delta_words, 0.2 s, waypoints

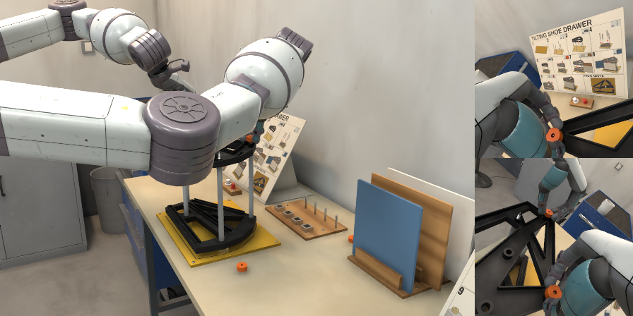R 34 271 1073, 0 100 0, -63 1 78, 14, tips 21 42 152, 34 76 154, 9 76 153. L -160 270 1180, 1 100 0, -34 0 -94, 16, tips 21 -40 152, 33 -77 154, 9 -76 154. Base. Camera 547, 0 30 96, 100 1 0

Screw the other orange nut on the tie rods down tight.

R left 1 up 1 cw 1 close 14t503526490i498486495m499488495 L right 0 cw 1 close 15t502480494i499509497m499510496 B500500500
